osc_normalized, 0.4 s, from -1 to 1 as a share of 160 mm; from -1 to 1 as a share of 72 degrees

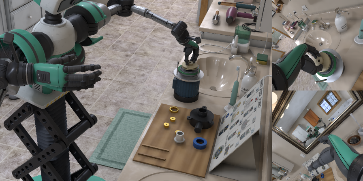R 426 -334 585, 31 95 -4, 95 -31 6, 96, tips 15 -12 123, 21 106 124, 4 106 125, -13 107 122, -28 104 102. L 403 571 206, -2 -1 -100, -25 -97 1, 29, tips 15 -24 124, 23 -68 125, 6 -68 125, -10 -40 66, -21 -39 59. Base. Camera 1015 -1106 1077, -41 75 -51, 87 50 4

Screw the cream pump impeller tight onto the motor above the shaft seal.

[0.000, 0.000, 0.000, 0.000, 0.000, 0.000, -1.00, 0.000, 0.000, 0.000, 0.000, 0.000, 0.000, 0.000, 0.000, 0.000, 0.000, 0.000, 0.000, 0.000, 0.000, 0.000, -0.005, -0.002, -0.004, -0.002, -0.005, -0.588, 0.75, 0.008, -0.069, -0.019, 0.002, 0.037, -0.007, 0.000, 0.032, -0.012, 0.001, 0.000, -0.031, 0.007, -0.002, -0.025, 0.000, 0.000, 0.000]
